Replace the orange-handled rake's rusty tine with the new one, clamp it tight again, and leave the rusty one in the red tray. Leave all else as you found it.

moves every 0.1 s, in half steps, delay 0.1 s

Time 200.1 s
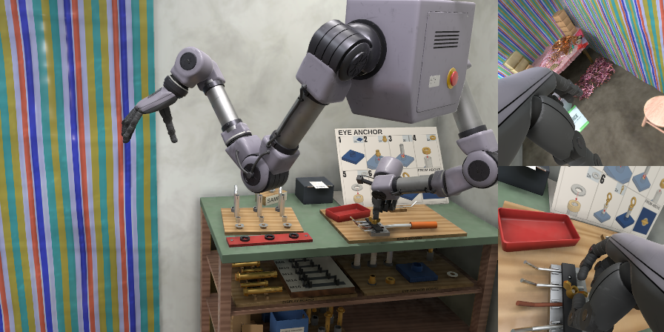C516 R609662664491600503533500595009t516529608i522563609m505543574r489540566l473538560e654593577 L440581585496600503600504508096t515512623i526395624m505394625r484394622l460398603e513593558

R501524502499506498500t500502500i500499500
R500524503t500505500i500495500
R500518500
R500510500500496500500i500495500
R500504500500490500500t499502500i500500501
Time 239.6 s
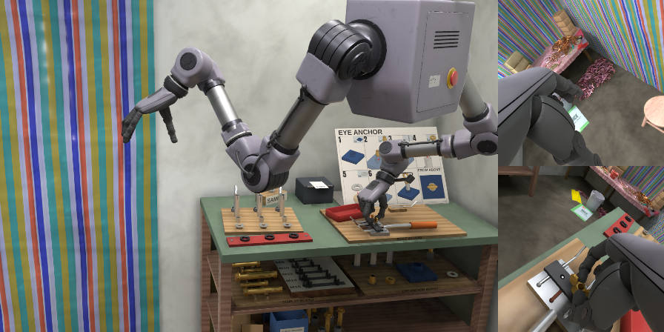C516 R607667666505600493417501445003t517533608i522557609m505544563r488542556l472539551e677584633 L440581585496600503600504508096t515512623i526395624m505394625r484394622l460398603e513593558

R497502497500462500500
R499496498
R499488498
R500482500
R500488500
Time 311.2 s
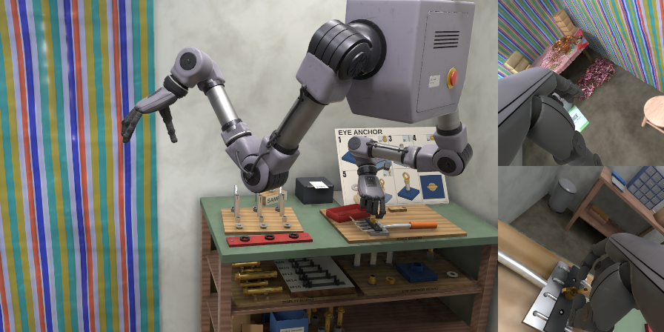C516 R607662665499600501513501401009t515529608i522563610m505544574r489540566l473538559e652599629 L440581585496600503600504508096t515512623i526395624m505394625r484394622l460398603e513593558

R496520501497522497500i500499500
R497522500497522497500t500504500i499496500
R500518500t500505500i499495500
R500512500500504500500i499495500
R500504500501508502500t500503500i499495500
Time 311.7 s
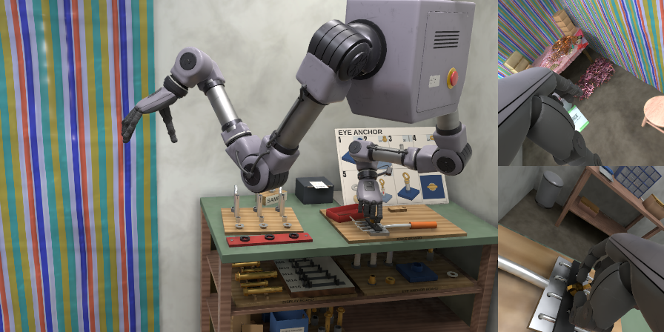C516 R607666665501600499500499400003t515533608i522559610m505544574r489540566l473538559e652599630 L440581585496600503600504508096t515512623i526395624m505394625r484394622l460398603e513593558

R500502500501518502500t500498500i500499499
R500506500500530500500t501508496i499490494m500500498r500500498l500500499
R500510500500538500500t503518490i498482487m500500497r500500497l500500497
R501512502500540500500t505524486i499478484m500500497r500500497
R501512502500560500500m500500497r500500497l500500498
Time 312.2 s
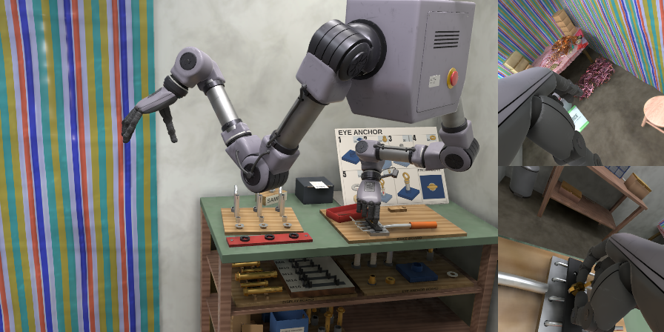C516 R607667665501600500477500403002t514533607i522558609m505544572r489540564l473538557e657596632 L440581585496600503600503508096t515512623i526395624m505394625r484394622l460398603e513593558

R501512502500590500500m500500497r500500497l500500498
R501512502501608502500m500500497r500500497l500500498
R501512502501612502500m500500497r500500497l500500498
R501512502501612502500
R501514502500612500500m500500497r500501497l500501498
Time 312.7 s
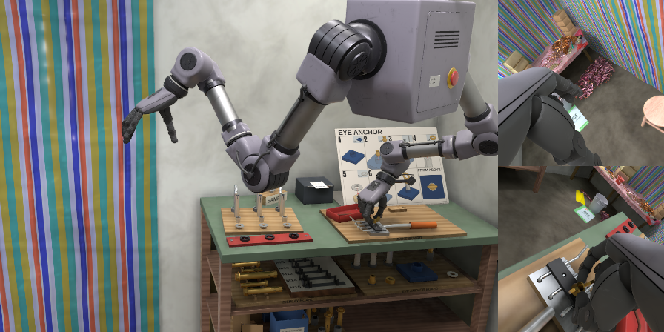C516 R607667666501600500411501454003t513533607i522557609m505544567r489540559l473538554e678584631 L440581585496600503600503508096t515512623i526395624m505394625r484394622l460398603e513593558

R502514499501612502500
R502512499501610502500t506524487m500500497l500501498
R502512499501606502500m500501498r500501499
R502512499501604502500
R502512499500602500500r500502499l500501499
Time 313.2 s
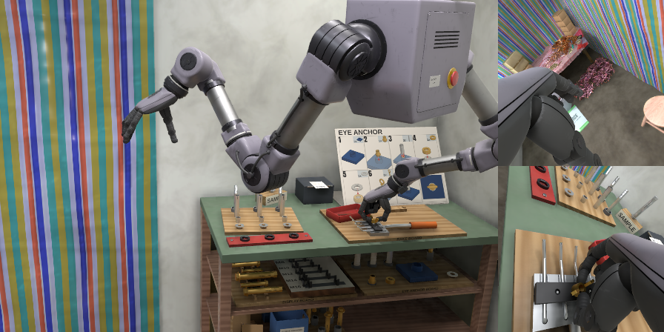C516 R608667666500600499413500549002t511533607i522557608m505544563r488542556l473539552e682583607 L440581585496600503600503508096t515512623i526395624m505394625r484394622l460398603e513594558

R502512496502604499500
R502512496502604499500
R502512496502606499500
R501512494502608499500
R501512494502592499500
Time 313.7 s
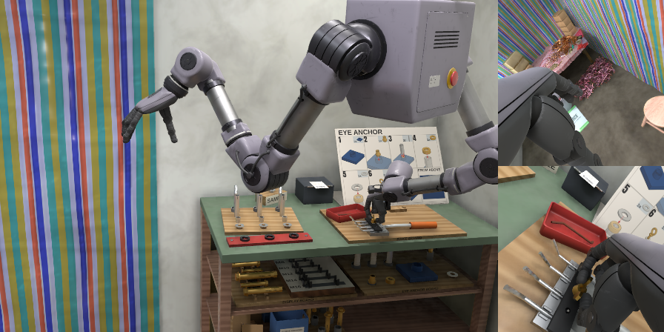C516 R608667666499600500489500599001t508534606i522556608m505545563r488543555l472540551e663591584 L440581585496600503600504508096t515512623i526395624m505394625r484394622l460398603e513593558

R501510494500566500500t507515493i499486491
R501508494499518498500t502504499i500496498
R499502496499480498500t500499500i500501500
R501494494502468499500
R502484496502466499500t500498500i500501500
